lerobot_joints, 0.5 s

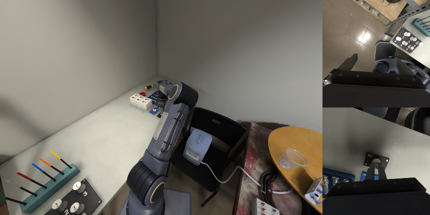R joints -57 -32 -122 75 -35 68 119, 84 -707 895, 0 0 -100, 9 100 0, 10. L joints -17 7 4 64 -21 115 13, 374 240 1246, 0 0 -100, 0 -100 0, 110. Torso joints 465. Base. Head -80 41. Camera -15 -84 1487, 13 -74 -66, -99 -17 0
{"right_j1.pos": -57.1, "right_j2.pos": -32.1, "right_j3.pos": -121.6, "right_j4.pos": 75.3, "right_j5.pos": -35.0, "right_j6.pos": 68.3, "right_j7.pos": 119.5, "right_grip.pos": 9, "left_j1.pos": -17.3, "left_j2.pos": 6.9, "left_j3.pos": 4.0, "left_j4.pos": 63.7, "left_j5.pos": -21.2, "left_j6.pos": 115.4, "left_j7.pos": 13.1, "left_grip.pos": 100, "t1.pos": 465.0, "forward.pos": 0.0, "left.pos": 0.0, "turn_left.pos": 0.0, "pan.pos": -80.2, "tilt.pos": 41.3}

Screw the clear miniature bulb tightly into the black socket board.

{"right_j1.pos": -59.1, "right_j2.pos": -30.7, "right_j3.pos": -125.6, "right_j4.pos": 75.2, "right_j5.pos": -32.2, "right_j6.pos": 67.5, "right_j7.pos": 139.8, "right_grip.pos": 14, "left_j1.pos": -17.3, "left_j2.pos": 6.9, "left_j3.pos": 4.0, "left_j4.pos": 63.7, "left_j5.pos": -21.2, "left_j6.pos": 115.4, "left_j7.pos": 13.1, "left_grip.pos": 100, "t1.pos": 465.0, "forward.pos": 0.0, "left.pos": -0.2, "turn_left.pos": 0.0, "pan.pos": -80.1, "tilt.pos": 41.3}
